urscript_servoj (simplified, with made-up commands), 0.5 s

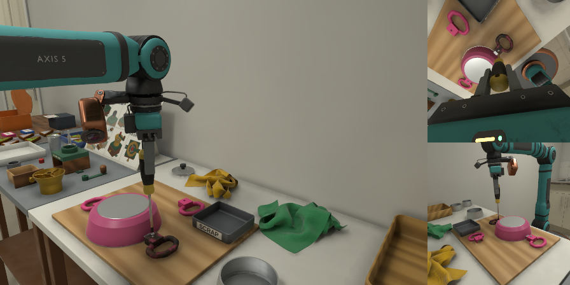R joints -18 -7 97 0 90 -143, 554 162 208, 0 0 -100, -32 -95 0, 31. Camera 308 -393 440, 58 76 -29, 80 -60 2
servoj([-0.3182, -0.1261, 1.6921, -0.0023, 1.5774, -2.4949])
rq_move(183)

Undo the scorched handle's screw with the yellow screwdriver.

servoj([-0.3138, -0.1244, 1.6902, 0.0066, 1.5760, -1.3171])
rq_move(205)
